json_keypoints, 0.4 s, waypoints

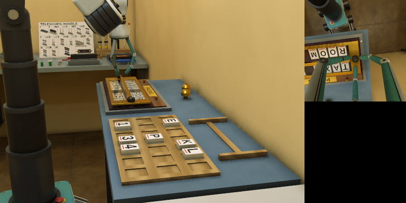R 402 126 59, 0 0 -100, 72 69 0, 35, tips 0 -24 199, 20 12 200, -20 12 199. Base. Camera 26 -1263 360, 34 90 -29, 94 -35 0
{"arm": {"points": [402.0, 125.9, 179.5, 382.6, 107.3, 59.4, 422.3, 145.0, 59.6], "thumb": [0.0, -23.9, 199.3], "index": [20.5, 12.0, 199.6], "middle": [-20.4, 12.1, 199.5]}, "base": [0.0, 0.0, 0.000]}

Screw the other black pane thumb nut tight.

{"arm": {"points": [401.1, 127.1, 162.9, 381.7, 108.5, 42.8, 420.9, 146.4, 43.0], "thumb": [0.0, -23.6, 199.5], "index": [19.9, 11.6, 199.6], "middle": [-20.0, 12.0, 199.6]}, "base": [0.0, -0.1, 0.000]}
